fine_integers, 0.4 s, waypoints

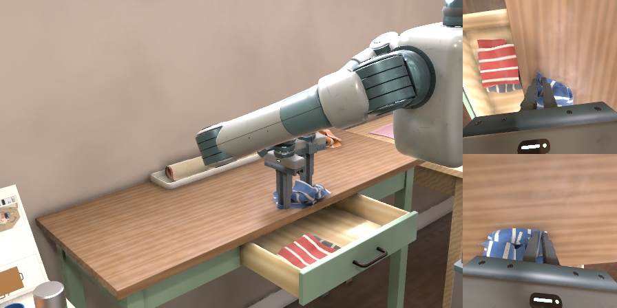R 591 -89 874, 0 0 -100, -26 -97 0, 13. L 531 74 874, 1 0 -100, 100 3 1, 13. Base. Camera -589 1182 1622, 73 -59 -34, -64 -77 -4
59092,-8948,87366,31149,-4064,-52,1261,53074,7405,87369,21907,22472,67,1276,0,0,0

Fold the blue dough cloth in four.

59027,-9047,86969,31147,-4064,-69,493,53117,7492,87083,21925,22468,47,776,-6,2,0
